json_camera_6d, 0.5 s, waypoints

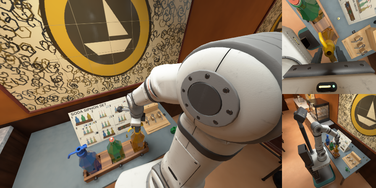R -22 192 613, 0 75 66, 5 -66 75, 42. Base. Camera 1578, 0 -76 -65
{"arm": {"position": [-0.022, 0.192, 0.613], "rotation": [-0.999, -0.029, 0.038, 0.047, -0.658, 0.751], "gripper": 0.042}, "base": [0.000, 0.000, 0.000]}

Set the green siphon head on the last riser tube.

{"arm": {"position": [-0.002, 0.146, 0.583], "rotation": [-0.987, -0.101, 0.123, 0.159, -0.651, 0.742], "gripper": 0.054}, "base": [0.000, 0.000, 0.000]}
